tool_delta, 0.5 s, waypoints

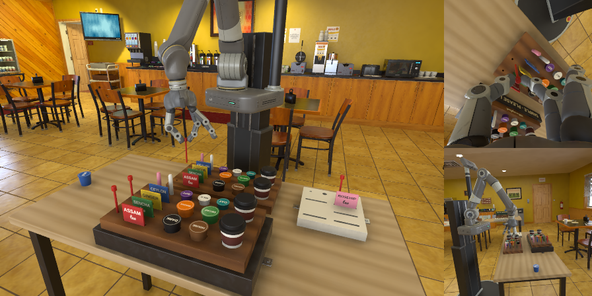R -132 299 895, 9 100 2, 96 -9 28, 8, tips 0 -17 176, 30 106 171, 0 15 179, -30 101 173. Base. Camera 478, 0 36 93, 100 -1 0

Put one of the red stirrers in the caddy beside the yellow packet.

R506488538501500500492t500506498i500505497m500491497r500500500 B500500500
